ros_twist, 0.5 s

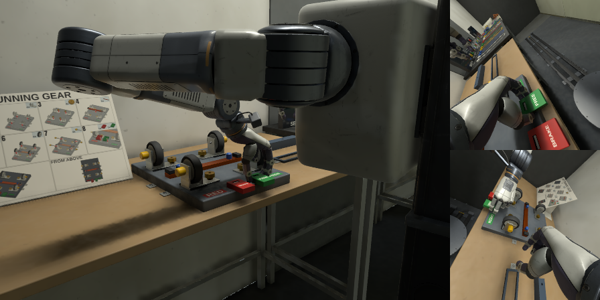R 396 -293 990, 1 0 -100, 45 89 1, 15, tips 15 26 124, 15 68 125, 6 44 75, -10 40 66, -21 39 59. L 336 -49 866, 0 0 -100, 15 99 0, 34, tips 15 -22 124, 24 -72 125, 6 -72 125, -10 -43 56, -22 -42 51. Base. Camera -196 636 1164, 66 -70 -25, -73 -68 -2

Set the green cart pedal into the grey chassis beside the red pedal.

right_twist: {linear: {x: 0.000, y: 0.000, z: 0.000}, angular: {x: 0.00, y: 0.00, z: 0.00}}
right_gripper: {position: 0.015}
right_thumb: {thumb_x: 0.000, thumb_y: 0.000, thumb_z: 0.000}
right_index: {index_x: 0.000, index_y: 0.000, index_z: 0.000}
right_middle: {middle_x: 0.000, middle_y: 0.000, middle_z: 0.000}
right_ring: {ring_x: 0.000, ring_y: 0.000, ring_z: 0.000}
right_little: {little_x: 0.000, little_y: 0.000, little_z: 0.000}
left_twist: {linear: {x: 0.000, y: 0.000, z: 0.000}, angular: {x: 0.00, y: 0.00, z: 0.00}}
left_gripper: {position: 0.050}
left_thumb: {thumb_x: -0.004, thumb_y: 0.055, thumb_z: 0.011}
left_index: {index_x: 0.002, index_y: -0.033, index_z: 0.004}
left_middle: {middle_x: 0.001, middle_y: -0.032, middle_z: 0.006}
left_ring: {ring_x: 0.001, ring_y: 0.005, ring_z: 0.008}
left_little: {little_x: 0.000, little_y: 0.002, little_z: 0.004}
cmd_vel: {linear: {x: 0.000, y: 0.000}, angular: {z: 0.000}}
